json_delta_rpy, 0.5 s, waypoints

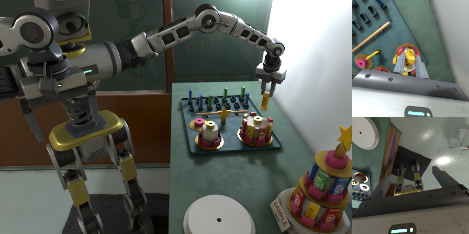R 389 -108 1220, 0 0 -100, 0 -100 0, 110. L 337 700 1023, -4 14 -99, 97 25 -1, 26. Base. Camera 887 -159 1525, -69 47 -55, 57 82 -2

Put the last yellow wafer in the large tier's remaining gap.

{"right": {"position": {"x": -0.1, "y": 0.0, "z": 0.1}}, "left": {"position": {"x": 4.9, "y": -1.9, "z": -46.8}, "rotation": {"roll": -0.2, "pitch": 0.1, "yaw": -0.3}, "grip": 0.21}}
